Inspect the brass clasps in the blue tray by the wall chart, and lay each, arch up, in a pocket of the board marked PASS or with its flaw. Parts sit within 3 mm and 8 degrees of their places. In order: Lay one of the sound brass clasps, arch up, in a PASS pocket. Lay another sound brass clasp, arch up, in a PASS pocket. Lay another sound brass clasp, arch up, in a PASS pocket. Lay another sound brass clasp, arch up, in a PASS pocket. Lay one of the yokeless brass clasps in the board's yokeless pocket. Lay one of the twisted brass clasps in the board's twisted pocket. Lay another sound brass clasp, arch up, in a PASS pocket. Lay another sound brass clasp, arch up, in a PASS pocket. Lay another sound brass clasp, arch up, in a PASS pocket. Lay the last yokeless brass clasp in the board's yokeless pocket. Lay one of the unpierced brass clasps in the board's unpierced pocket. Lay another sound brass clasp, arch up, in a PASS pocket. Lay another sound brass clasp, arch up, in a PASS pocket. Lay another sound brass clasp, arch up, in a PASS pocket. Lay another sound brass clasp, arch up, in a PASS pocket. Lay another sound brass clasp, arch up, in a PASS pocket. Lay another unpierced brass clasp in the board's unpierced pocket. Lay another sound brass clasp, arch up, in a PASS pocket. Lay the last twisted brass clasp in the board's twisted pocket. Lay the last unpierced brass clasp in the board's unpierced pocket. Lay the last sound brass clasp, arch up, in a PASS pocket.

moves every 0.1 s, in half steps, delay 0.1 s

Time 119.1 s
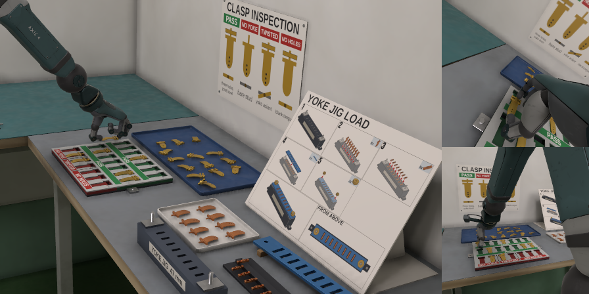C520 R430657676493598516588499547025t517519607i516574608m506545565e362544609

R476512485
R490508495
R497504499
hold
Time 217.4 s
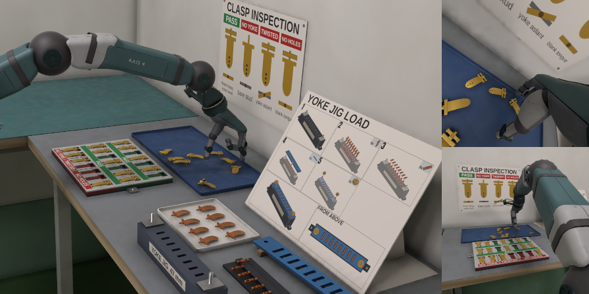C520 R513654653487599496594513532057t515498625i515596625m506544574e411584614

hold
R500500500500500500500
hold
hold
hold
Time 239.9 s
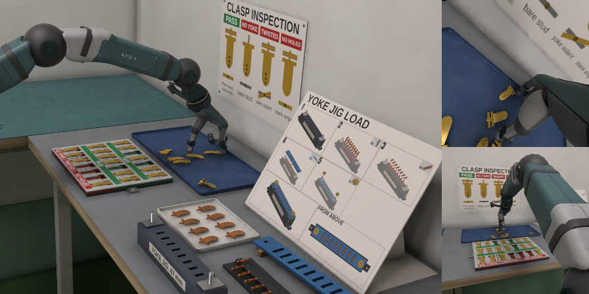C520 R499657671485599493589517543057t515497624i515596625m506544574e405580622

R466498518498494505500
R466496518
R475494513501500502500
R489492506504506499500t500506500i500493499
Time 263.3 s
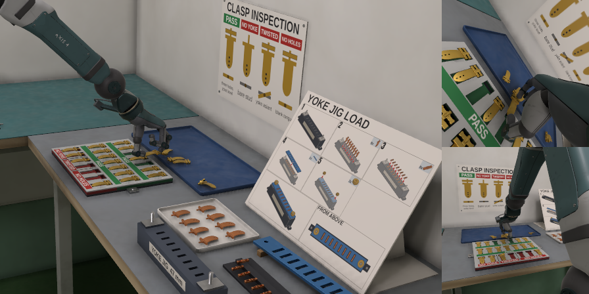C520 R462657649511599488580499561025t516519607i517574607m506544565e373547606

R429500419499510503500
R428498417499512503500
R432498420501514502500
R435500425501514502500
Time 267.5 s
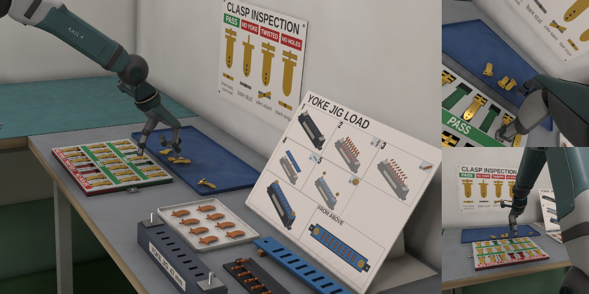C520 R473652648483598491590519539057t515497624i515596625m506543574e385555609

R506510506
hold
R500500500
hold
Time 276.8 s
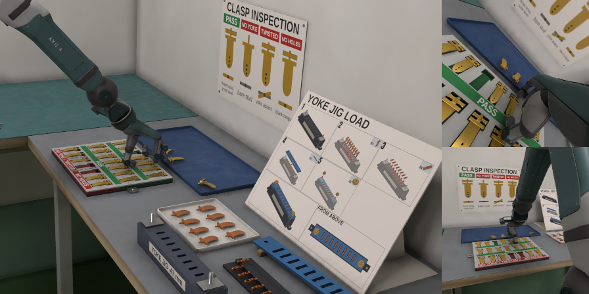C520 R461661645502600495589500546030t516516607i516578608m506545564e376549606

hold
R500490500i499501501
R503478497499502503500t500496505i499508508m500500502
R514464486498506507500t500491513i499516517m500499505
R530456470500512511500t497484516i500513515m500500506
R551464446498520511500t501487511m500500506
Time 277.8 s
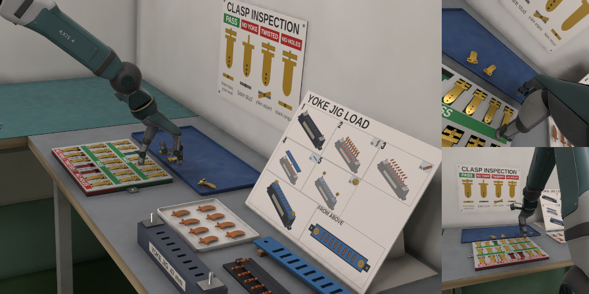C520 R476652629488599495595512527056t516499625i515596625m506544573e383552601

R556502436500518511500
R536508458499512509500
R519514476500508506500
R507510489
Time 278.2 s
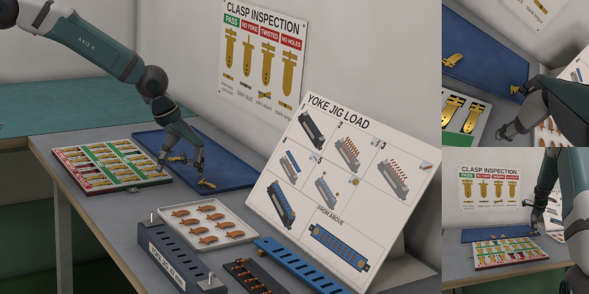C520 R486653618481598497597520516057t515498625i515596625m506544574e391557599

R502504495
hold
hold
hold
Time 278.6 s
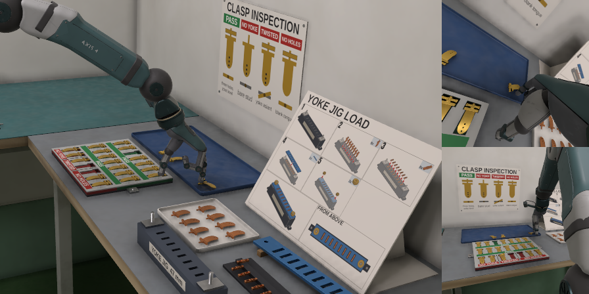C520 R486654617480598497597520515057t515498625i515596625m506544574e391557598

R499508498
R501516497
R502518499
R501512502
R501504515500498500500
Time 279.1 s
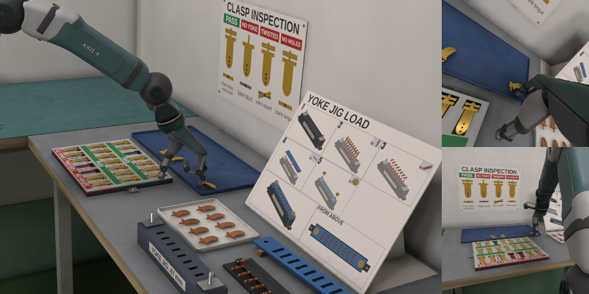C520 R487656617480598497597520515057t515498625i515596625m506544574e393558599

R504500528500494500500
R506500536500492500500
R506500536500494500500
R506500536500494500500
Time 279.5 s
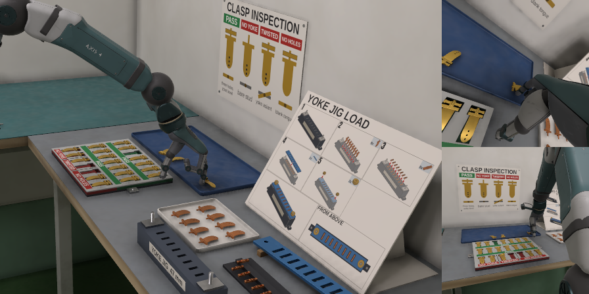C520 R488657622480598496596520519057t515498625i515596625m506544574e394559601

R509500537500494500500
R511500538500494500500
R510498539500494500500
R505490526500496500500
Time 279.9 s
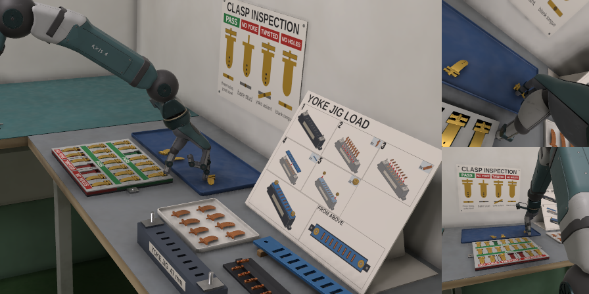C520 R489657630480598495595521523057t515498625i515596625m506544574e396562604

R501480510
R501476502
R501476502
hold
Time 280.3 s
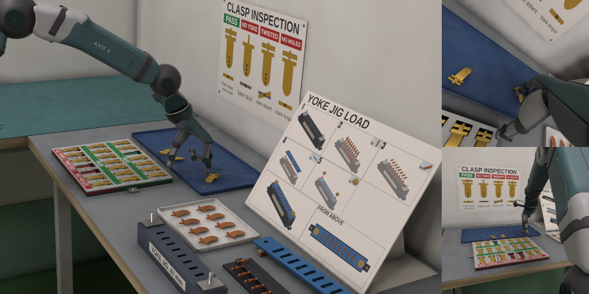C520 R490653632480598495595521524057t515498625i515596625m506544574e395561604

hold
R500500500
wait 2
R504498492500502500500
R511498483500504500500
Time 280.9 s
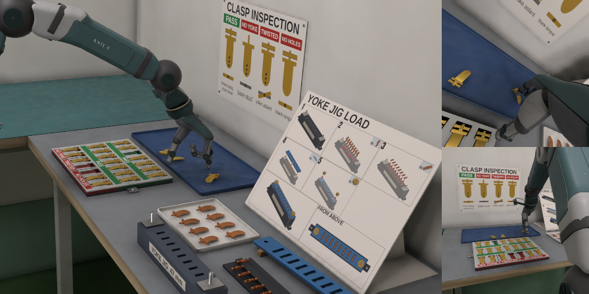C520 R490652632480598495595521524057t515498625i515596625m506544574e395561604

R519500470500506500500
R525502462500506500500
R521506469500506500500
R511512483
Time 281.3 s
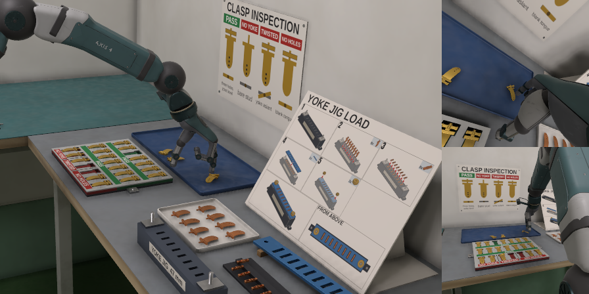C520 R494652626480598496596521520057t515498625i515596625m506544574e397562602

hold
R501504497
hold
hold
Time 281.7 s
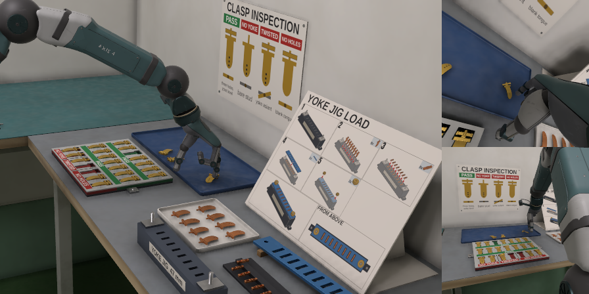C520 R495653625480598496596521519057t515498625i515596625m506544574e398563602

hold
R500510500
R500518500
R500518500
R498510501
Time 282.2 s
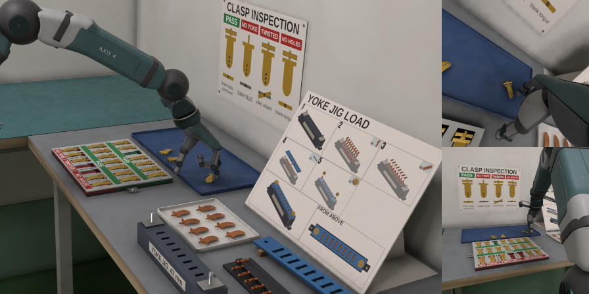C520 R495656625480598496596521519057t515498625i515596625m506544574e399564602

R486504507500498500500
R475502513
R471500521500496500500
R473500525500494500500
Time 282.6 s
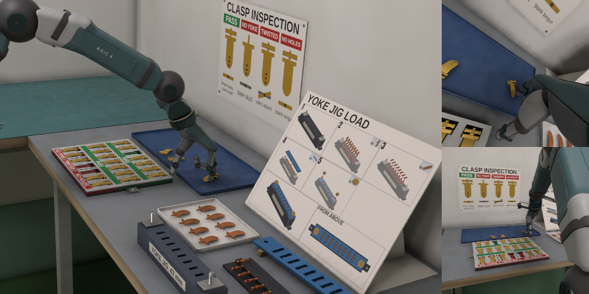C520 R491657627480598496596521521057t515498625i515596625m506544574e397562603

R478500529500494500500
R485496529500494500500
R492490520502500499500
R504486511505506496500t500505500i500494500
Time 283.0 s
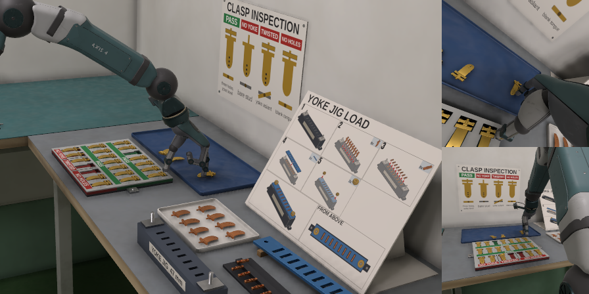C520 R488656632480598495595520524057t515498625i515596625m506544574e394560604

R525494510511514490500t500508496i500488490
R545506518516520484500t500511490i500488488
R552520522519524483500t501512484i501491484
R550528521521524482500t501508493i500500501
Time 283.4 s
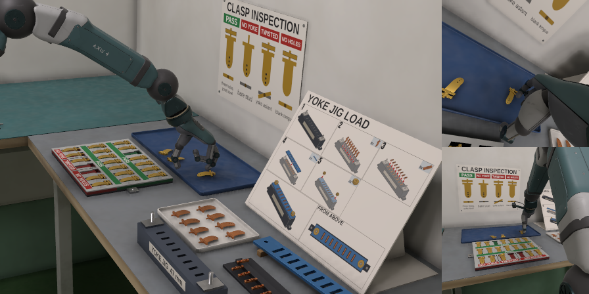C520 R497657637491599509599508511033t516513613i516580611m506544574e397562605

R536526513517520483500t500504498i501496498m500500497
R522518507512514487500t499500497i500500498m500499500
R508510504508508493500t499502497i500497497m500499500
Rt500503497i500498499m500500497
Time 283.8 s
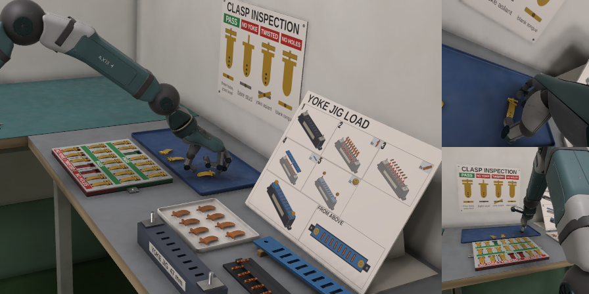C520 R501661638499598518600500502031t515515610i516579611m506543573e399565606

R500500500500500500500m500500497
Rm500500497
Rm500500497
Rt500498498i500502497m500500504
Rt500499500i500502500m500500504
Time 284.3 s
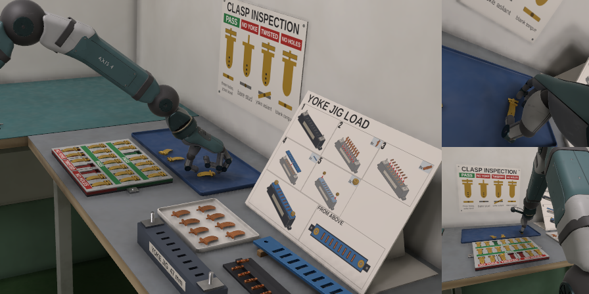C520 R501661638499598518600500502027t516518609i516576611m506543569e399565606

Rt500501499i500499499m500500501
Rt500499500i500500499m500501501
Rt500501499i500498498m500500499
R500500500497498499500m500500497
R500502500493490498500t500498499i500502499m500500502
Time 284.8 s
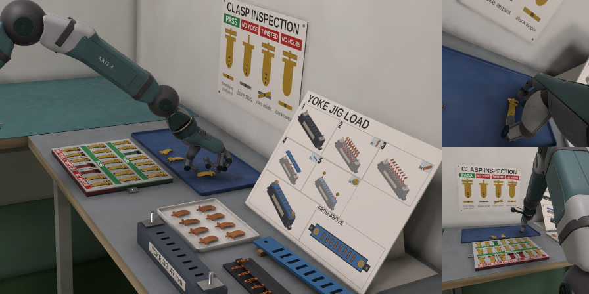C520 R501661638499598518600500502027t516517608i516576608m506543572e399565606

R500504500487482498500
R500504500482476498500i500502500
R500506500482476498500
R500508500489484500500
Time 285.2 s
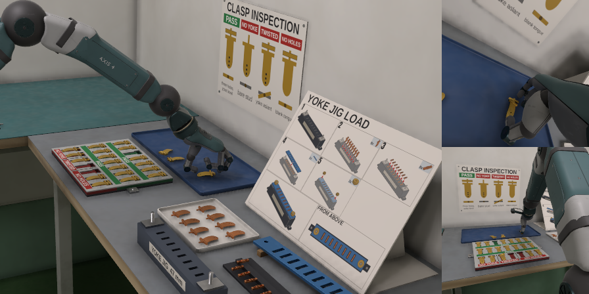C520 R501662638499600508599499516030t516515607i516578608m506544574e400566606

R500510500496494499500
R500510500
R499508498
R500506500
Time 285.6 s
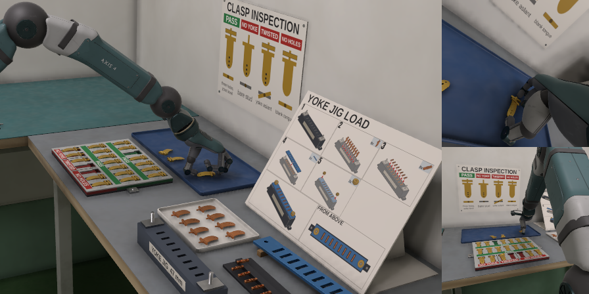C520 R502664638500600504598500520030t516515607i516579608m506544574e401567606

R500502500
Rt501504499i501495500
Rt501505499
Ri501495500
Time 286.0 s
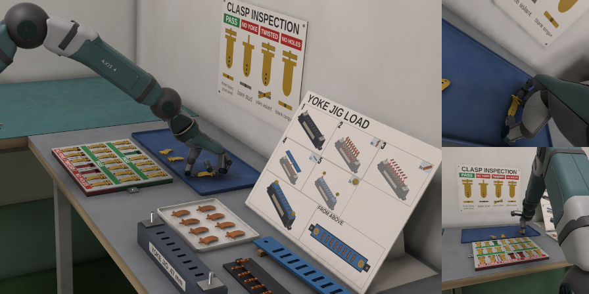C520 R502664638499600504598500520026t516518606i517575608m506544574e401567607

Rt500503500i500498500
Rt500501500i500498499m500500499
Rt500503500i500496499m500500497
Rt500503499
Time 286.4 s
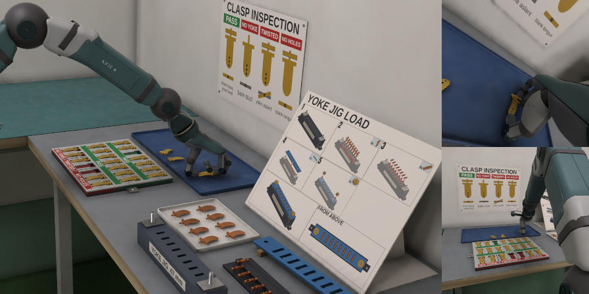C520 R502664638500600504598500520025t516519607i517574607m506544573e401567607

Rt500504499m500500497
Rm500500497
Rm500500497
Rm500500497
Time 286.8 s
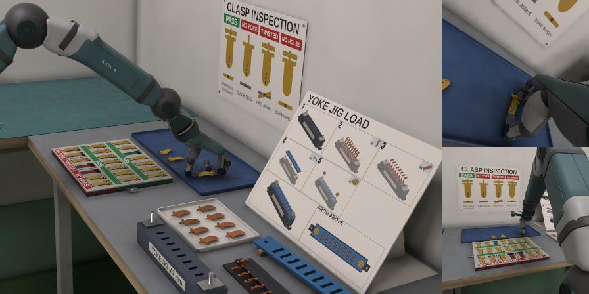C520 R501664638499600504598500520025t516519607i516574607m506544569e401567607

R500498500
R500490500m500500497
R496478499
R474470499500498500500
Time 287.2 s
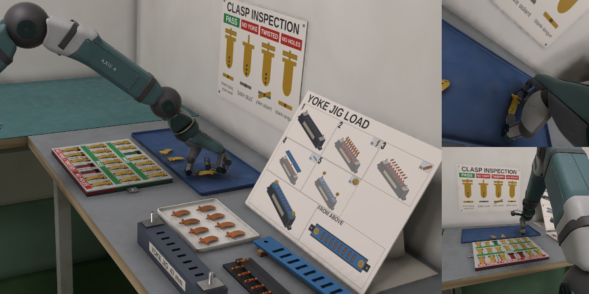C520 R501662638499600504598500520025t516519607i516574607m506544566e400566606

R447470500
R417478500500496500500m500501499
R398490500498494501500
R386496500498492501500
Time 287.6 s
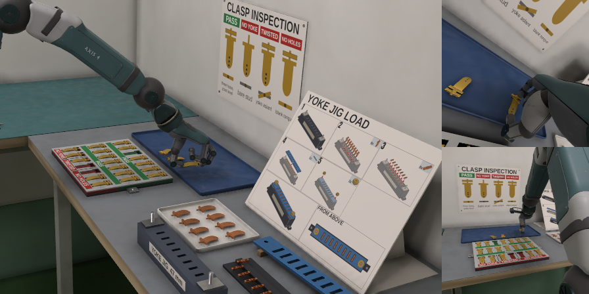C520 R486658637500600504597499523025t516519607i516574607m506545565e389556605

R379498500499492503500
R379500500499492503500
R380500502501492502500
R380500502501492502500
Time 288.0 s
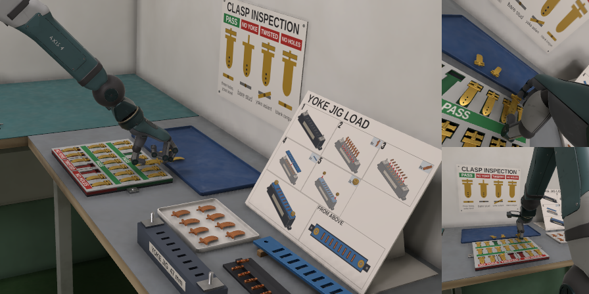C520 R462657637500600503596499529025t516519607i516574607m506545565e373547602

R379500500499490503500
R382500501499488503500
R386500502499488503500
R401502503501490502500
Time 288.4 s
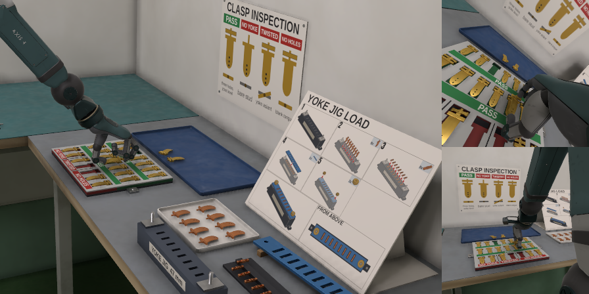C520 R437657637499600503593500536025t516519607i516574607m506545565e356541597

R420504503501490502500
R446510504
R470512504501496502500
R486508503
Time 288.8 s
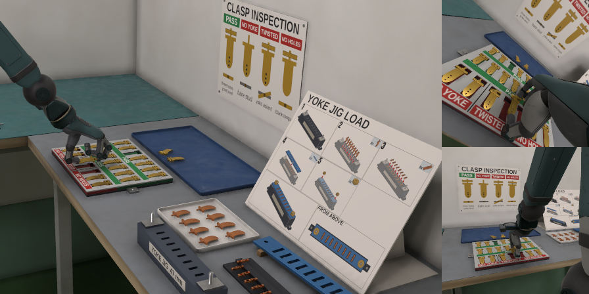C520 R425659637499600503592500540025t516519607i516574607m506545565e349540595

hold
hold
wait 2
R500500500500498500500
hold
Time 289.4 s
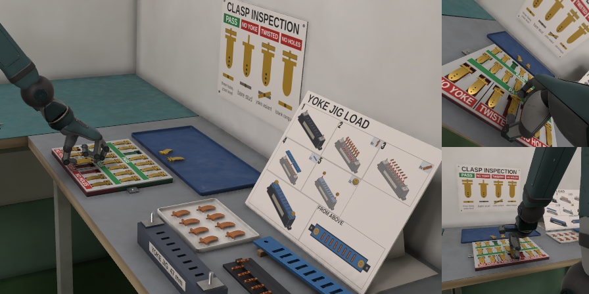C520 R425659637499600503592500540025t516519607i516574607m506545565e349540595

hold
R500506500500498500500
R500510500497496499500
R501510502
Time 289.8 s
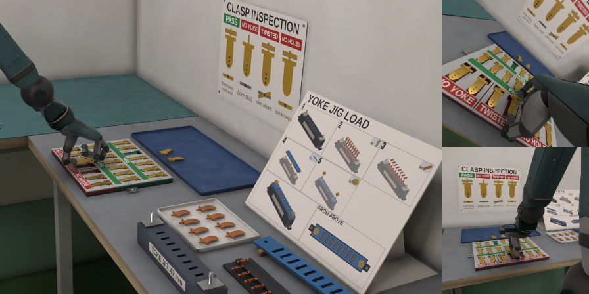C520 R424660637499600502591500541025t516519607i516574607m506545565e350540595

R500506500t500503499
R500504500t500501500i500499500
Rt500499500i500501500
Rt499497501i499503500
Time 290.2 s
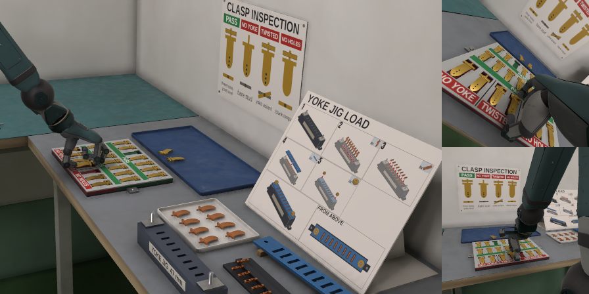C520 R425661637499600502591500542025t516519607i516574608m506545565e351540596

Rt499497501i500503500
hold
Rt499498501i500501500
Rt499498501
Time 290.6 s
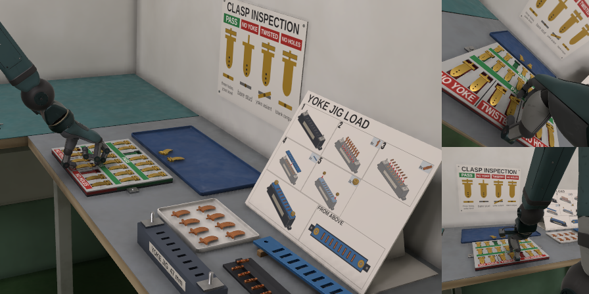C520 R425661637499600501591500542030t515516608i516577608m506545565e351540596

hold
Rt500498501
hold
Rt501498501
R500502500
R500500500t501497501
R500492500
R501482502499500503500t501494506i499505507m500500502
R510468511498498505500t500491513i499515517m500499505
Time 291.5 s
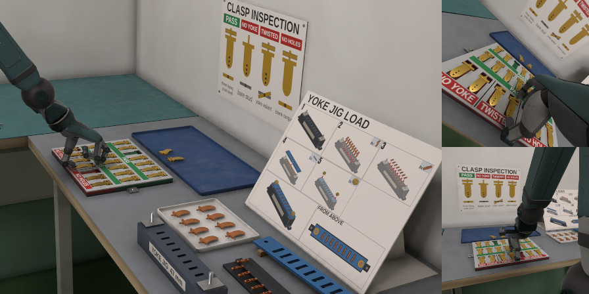C520 R425659637498600501591501542034t516513610i516579610m506545565e349540595

R523460524496496508500t500485514i500514515m500499507
R546464545494494508500t500489509
R562476563494492508500i500504502m500500504
R575490575494490508500t500500501m500500503
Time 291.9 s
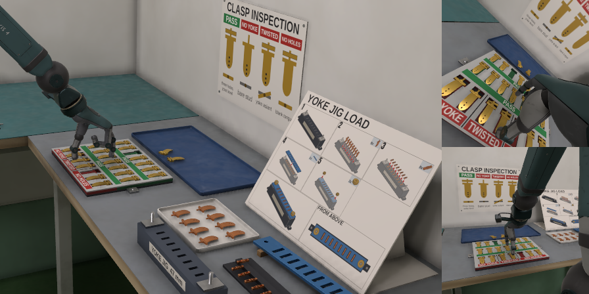C520 R433652645493600497588508546055t516499624i515594625m506544572e354541598

R579494578494492508500t499499500
R577496579496492508500t499499500
R571498575496492506500
R561502563496494506500
